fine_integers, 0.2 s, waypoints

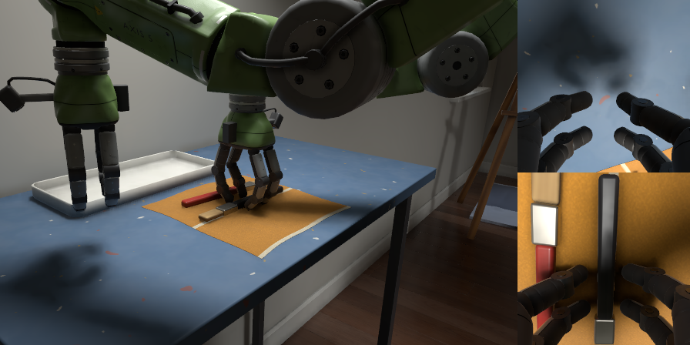R 396 -45 876, 0 0 -100, -99 17 1, 29, tips 18 -21 147, 18 24 147, -18 23 147, -18 -21 147. L 470 214 947, 0 0 -100, 79 -61 0, 21, tips 18 19 147, 18 -18 147, -18 -18 147, -18 18 147. Base. Camera 41 583 1148, 44 -84 -30, -88 -47 3
39626,-4531,87648,20252,-23976,-64,2943,1841,-2109,14684,1842,2434,14688,-1842,2305,14658,-1842,-2108,14689,46955,21417,94739,-28141,-13880,57,2070,1842,1851,14702,1842,-1819,14680,-1842,-1819,14680,-1842,1815,14679,0,0,0

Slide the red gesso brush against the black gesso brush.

39644,-4589,87573,20173,-24103,23,3602,1841,-2585,14676,1842,2534,14688,-1842,2614,14652,-1842,-2567,14688,46965,21355,94776,-28138,-13879,48,2123,1842,1864,14693,1842,-1864,14712,-1842,-1864,14712,-1842,1860,14711,17,24,1
